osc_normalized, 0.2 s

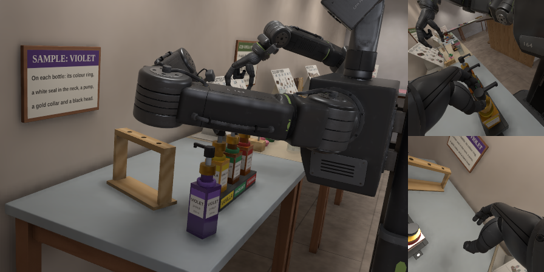R 430 -257 1091, 0 0 -100, 96 27 0, 46, tips 12 10 104, 20 69 105, 5 69 105, -9 33 55, -18 33 50. L 366 19 1012, -39 0 -92, 6 100 -3, 28, tips 13 -20 104, 20 -60 106, 6 -60 105, -8 -35 49, -18 -35 44. Base. Camera -50 1000 1249, 41 -88 -24, -89 -44 9

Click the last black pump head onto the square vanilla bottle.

[0.000, 0.000, 0.000, 0.000, 0.000, 0.000, -0.57, 0.001, -0.061, 0.000, 0.000, 0.052, 0.000, 0.000, 0.052, 0.000, 0.000, 0.000, 0.000, 0.000, 0.000, 0.000, 0.000, 0.004, 0.102, 0.000, 0.000, 0.000, 0.19, 0.000, 0.008, 0.003, -0.001, -0.011, 0.000, 0.000, -0.009, 0.000, 0.000, 0.004, 0.019, 0.002, 0.002, 0.016, 0.000, 0.000, 0.000]
